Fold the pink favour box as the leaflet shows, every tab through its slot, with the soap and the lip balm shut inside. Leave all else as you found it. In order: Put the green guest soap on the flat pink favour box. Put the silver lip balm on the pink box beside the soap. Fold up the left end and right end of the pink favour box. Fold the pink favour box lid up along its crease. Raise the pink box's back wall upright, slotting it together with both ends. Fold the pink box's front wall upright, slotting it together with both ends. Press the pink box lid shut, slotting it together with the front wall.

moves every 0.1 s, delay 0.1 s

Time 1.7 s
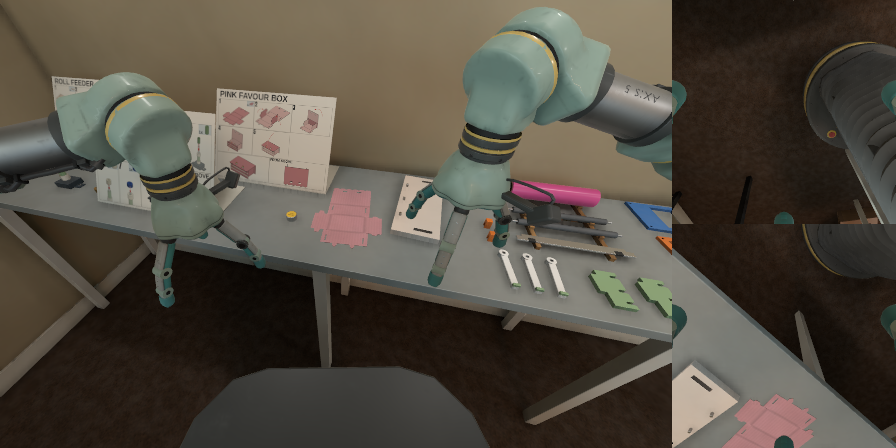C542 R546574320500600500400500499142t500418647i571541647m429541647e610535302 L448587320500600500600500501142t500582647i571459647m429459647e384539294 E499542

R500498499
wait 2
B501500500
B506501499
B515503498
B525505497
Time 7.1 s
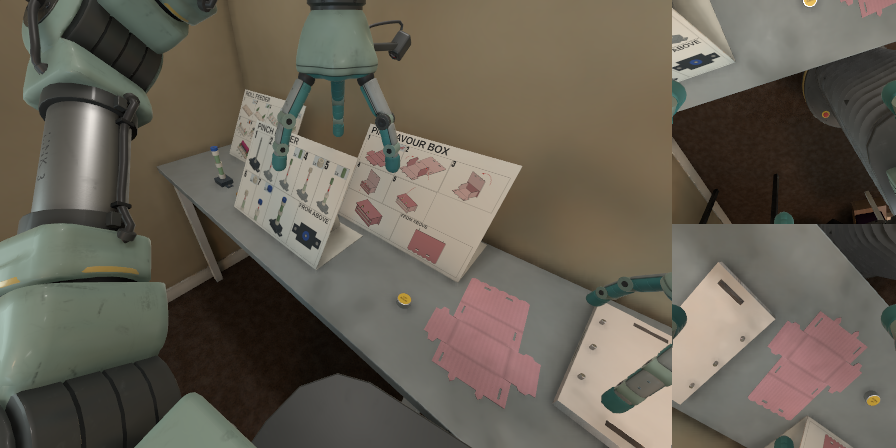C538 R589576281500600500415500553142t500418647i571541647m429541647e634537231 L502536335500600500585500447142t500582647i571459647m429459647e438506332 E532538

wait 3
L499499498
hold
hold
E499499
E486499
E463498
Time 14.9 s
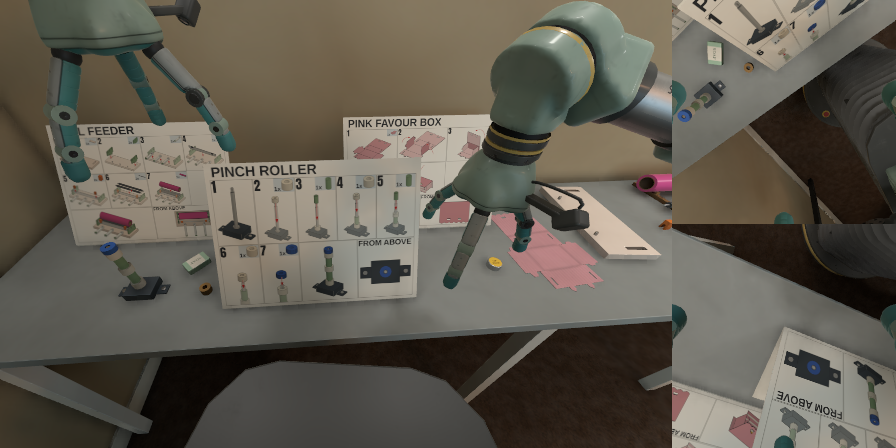C542 R552574318500600500400500505142t500418647i571541647m429541647e618535296 L449534322500600500600500495142t500582647i571459647m429459647e398504287 E503542

B496545486
B496536489
B497527492
B498517495
hold
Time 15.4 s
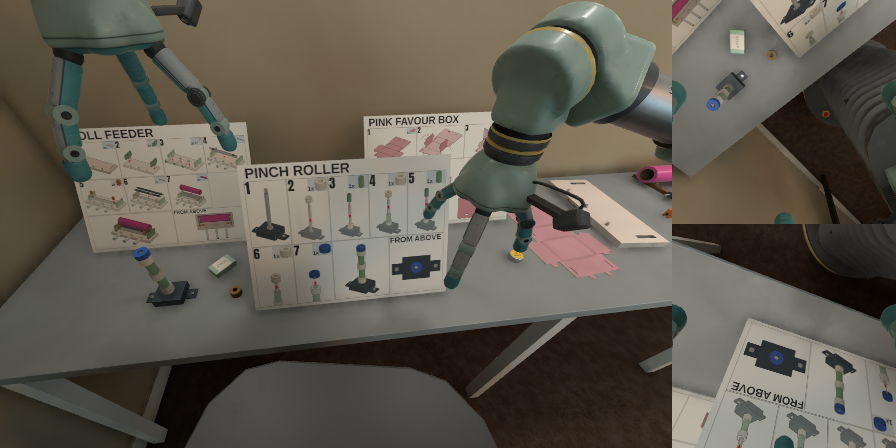C542 R552574318500600500400500505142t500418647i571541647m429541647e617535295 L449534322500600500600500495142t500582647i571459647m429459647e397503288 E503542

hold
L502501501t500499500i499501500m501500500 B500500500
L492513514500502500500t500491500i492505500m508505500
L480528529500503500500t500488500i490506500m510506500
L474540542500505500500t500489500i490505500m510506500
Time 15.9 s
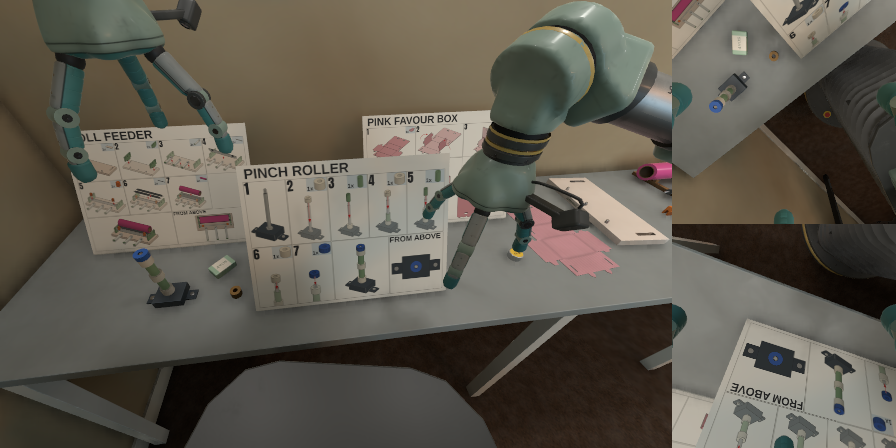C542 R551574318500600500400500505142t500418647i571541647m429541647e614535295 L448536324500600500600500494135t500576647i566462647m434462647e394504288 E503542

L473545548500505500500t500492500i491505500m509505500
L475548548501505500500t500494500i490505500m510505500
L477550543501505500500t500495500i491506500m510505500
L481553535501504500500t500495500i491506500m509506500
L485556525501503500500t500493500i490506500m509506500
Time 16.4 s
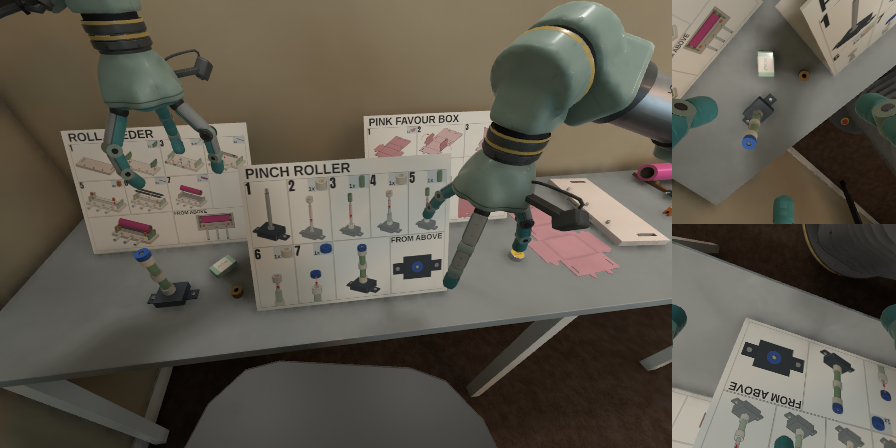C543 R551574318500600500400500505142t500418647i571541647m429541647e615535295 L438554342500600500599500487104t500563647i551471647m450470647e391514293 E503542

L490558516501502500500t500492500i490505500m510506500
L494559508t500492500i491505500m509505500
L498559503t500492500i496502500m504502500
L500558500t500492500i496502500m504502500
L501555499t500491500
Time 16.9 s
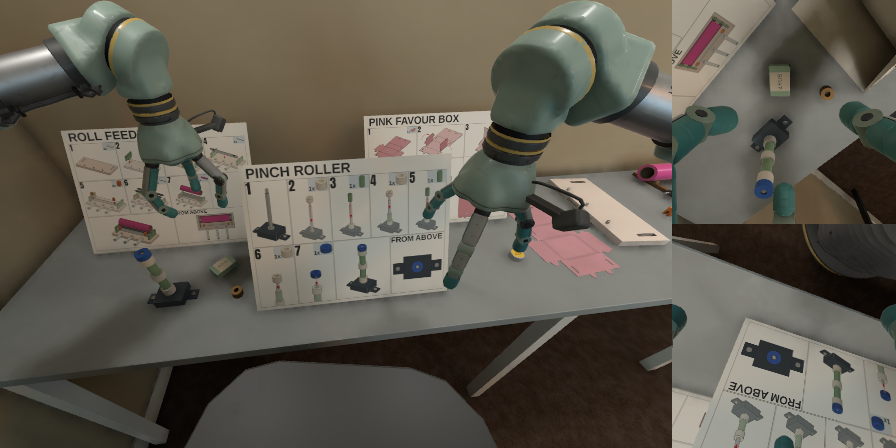C543 R551574318500600500400500505142t500418647i571541647m429541647e615535295 L435577347500600500599500485078t500551647i539477647m461477647e387528297 E503542

L501552499t500498499i494503499m506503499
L500547499t500490498i485509496m515509496
L500543498t500497499i497502499m503502499
L500540498t500499501i505497501m495497501
L500537498t500502501
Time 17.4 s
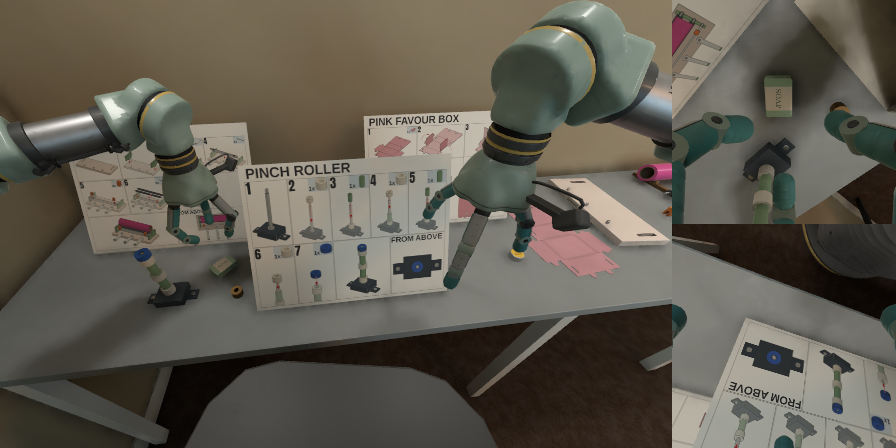C543 R551574318500600500400500505142t500418647i571541647m429541647e615535295 L435597347500600500599500485057t500541646i530483645m470483645e385540298 E503542

L500526498i505497501
hold
L501505499
hold
hold
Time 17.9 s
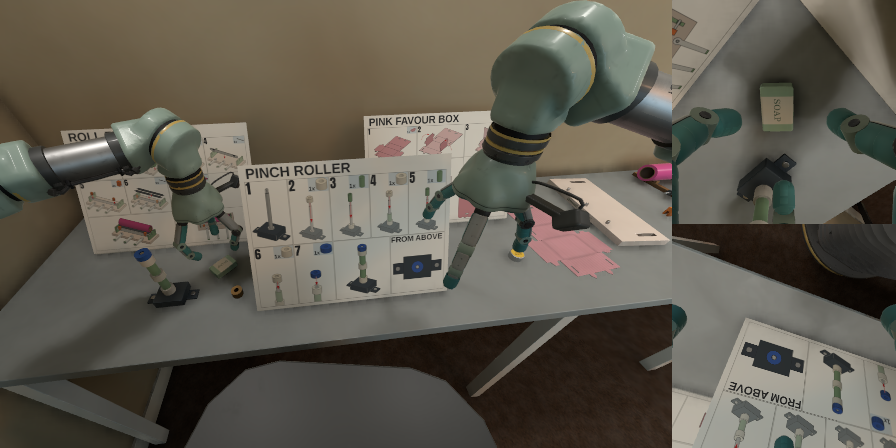C543 R551574318500600500400500505142t500418647i571541647m429541647e615535295 L435605347500600500599500485069t500543647i537479647m463479647e384545298 E503542

hold
L500506501500481500500
L500512502500463500500e503518505
L500518503500447500500
L500521503500440500500
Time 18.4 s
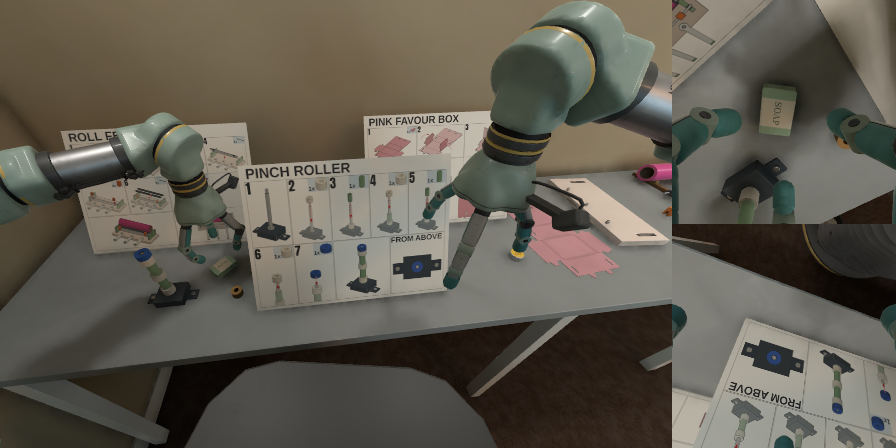C543 R551574318500600500400500505142t500418647i571541647m429541647e615535295 L435608348500600500600500507069t500543647i537479647m463479647e384547299 E503542

L500523503500438500500
L500525503500440501500
L500525502500453500500
L500525501500468500500
L500524500
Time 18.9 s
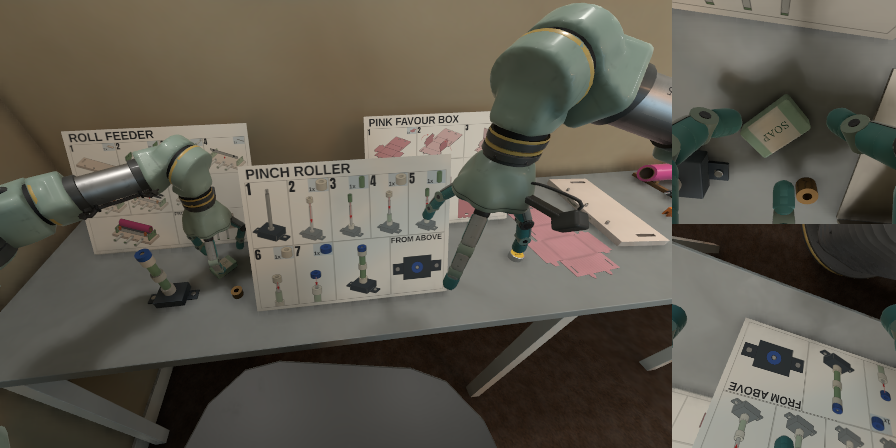C543 R551574318500600500400500505142t500418647i571541647m429541647e615535295 L435618349500600500568500573069t500543647i537479647m463479647e385557300 E503542

L501523499
L501516499
hold
hold
hold
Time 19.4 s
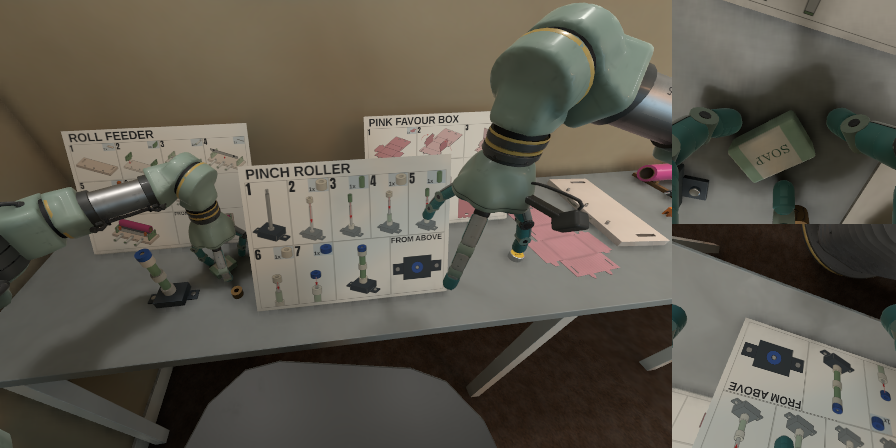C543 R551574318500600500400500505142t500418647i571541647m429541647e615535295 L435625350500600500561500580069t500543647i537479647m463479647e385562300 E503542

hold
Lt500496500i496502500m504502500
Lt500488500i490506500m510506500
Lt500488500i490506500m510506500
Lt500488500i490506500m511506500
Lt500488500i489506500m511506500
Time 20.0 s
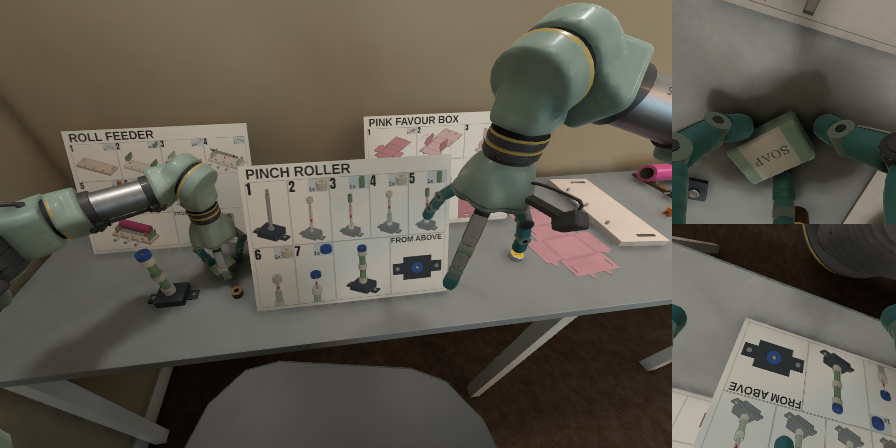C543 R551574318500600500400500505142t500418647i571541647m429541647e615535295 L435625350500600500561500579048t500531647i528484647m472484647e385562300 E503542

Lt500488500i489506500m511506500
Lt500498499i498501499m502501499
Lt500497497i493504496m507504496
Lt500494496i489506494m511506494
Lt500492497i487506494m513507494
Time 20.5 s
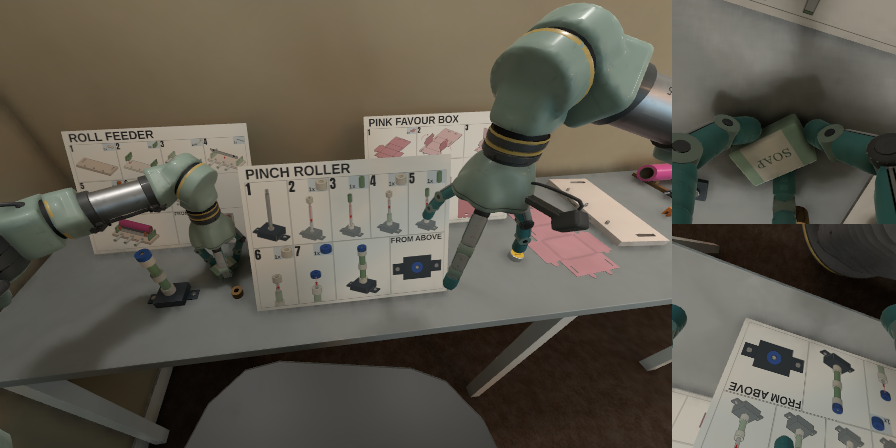C543 R551574318500600500400500505142t500418647i571541647m429541647e615535295 L435625350500600500561500579037t500525646i524487647m476487647e385562300 E503542

Lm513506495
hold
hold
Lm513505495
hold
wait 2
